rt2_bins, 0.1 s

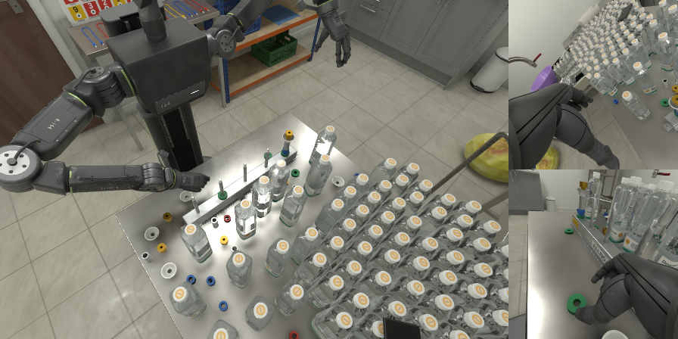R 341 -94 54, -35 36 -87, 71 71 0, 28, tips 13 11 105, 12 67 105, 5 36 62, -9 34 55, -18 33 50. L 412 392 384, 0 0 -100, -100 0 0, 81, tips 13 10 103, 18 -89 104, 3 -90 105, -11 -90 102, -24 -88 86. Base. Camera 832 -266 823, -43 38 -82, 63 77 3

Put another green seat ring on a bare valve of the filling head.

0 128 128 128 128 128 128 165 128 128 128 128 128 128 128 128 128 128 128 128 128 128 128 128 128 128 128 128 128 0 128 128 128 128 128 128 128 128 128 128 128 128 128 128 128 128 128 128
